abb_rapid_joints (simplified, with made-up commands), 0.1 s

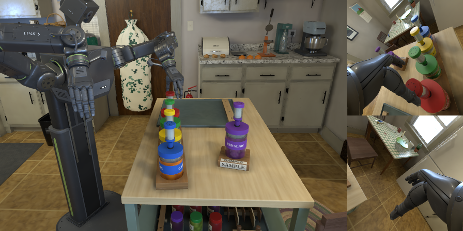R joints 157 54 -141 117 87 -81 88, 478 -308 1185, 0 0 -100, 79 -62 0, 81, tips 13 -10 103, 18 89 104, 3 90 105, -11 90 102, -24 88 86. L joints 115 61 -105 128 77 -60 47, 461 157 1089, 0 0 -100, -90 43 0, 81, tips 13 13 102, 20 -89 104, 5 -89 105, -8 -34 56, -18 -32 50. Torso joints 745. Base. Camera 1059 -750 1447, -51 77 -39, 84 54 -2
T_ROB_R: MoveAbsJ [156.9,54.0,-140.7,117.5,86.7,-81.0,88.2], v10, fine, tool0;
T_ROB_R: g_MoveTo 80.6;
T_ROB_R: Set_thumb [12.5,-10.4,103.3];
T_ROB_R: Set_index [17.7,89.0,104.3];
T_ROB_R: Set_middle [3.3,89.6,105.3];
T_ROB_R: Set_ring [-10.5,89.9,102.2];
T_ROB_R: Set_little [-23.7,87.9,85.8];
T_ROB_L: MoveAbsJ [114.9,60.8,-105.5,128.4,77.1,-60.4,47.5], v10, fine, tool0;
T_ROB_L: g_MoveTo 80.6;
T_ROB_L: Set_thumb [12.9,13.1,102.3];
T_ROB_L: Set_index [19.9,-89.3,104.2];
T_ROB_L: Set_middle [5.2,-89.4,105.3];
T_ROB_L: Set_ring [-8.1,-33.6,55.7];
T_ROB_L: Set_little [-18.1,-32.5,50.0];
Set_torso [744.8];
Set_base [0.0,0.0,0.0];

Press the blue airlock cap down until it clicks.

T_ROB_R: MoveAbsJ [157.0,54.0,-140.7,117.5,86.8,-81.1,88.3], v10, fine, tool0;
T_ROB_L: MoveAbsJ [116.1,66.8,-105.2,134.9,76.9,-62.1,47.8], v300, fine, tool0;
T_ROB_L: Set_thumb [12.9,8.7,103.8];
T_ROB_L: Set_index [19.9,-88.9,104.4];
T_ROB_L: Set_middle [5.1,-89.0,105.3];
T_ROB_L: Set_ring [-8.1,-33.5,55.7];
T_ROB_L: Set_little [-17.9,-32.3,49.9];
